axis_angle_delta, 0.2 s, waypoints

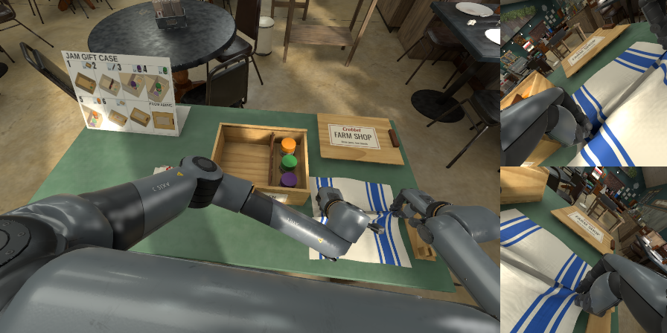R 407 -430 40, -1 0 -100, 100 0 -1, 0, tips 17 33 124, 24 48 124, 6 48 124, -14 42 56. L 388 -211 22, -1 0 -100, -100 1 1, 0, tips 14 -39 123, 23 -44 123, 6 -46 124, -14 -43 56. Base. Head 8 58. Camera 119 9 667, 52 7 -85, 14 -99 0

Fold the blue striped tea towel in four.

right position: 0.0 0.0 0.0; thumb: 0.5 3.5 -1.6; index: -0.1 -1.8 -0.8; middle: 0.0 -1.4 -0.9; ring: 0.0 0.0 0.0
left position: 0.0 0.1 0.0; rotation: 0.83 0.50 -0.23 0.1; thumb: 0.6 -2.8 -1.3; index: -0.1 1.1 -0.5; middle: 0.0 1.2 -0.8; ring: 0.0 0.1 0.1
base: 0.0 0.0 0.0
head: -0.1 0.0
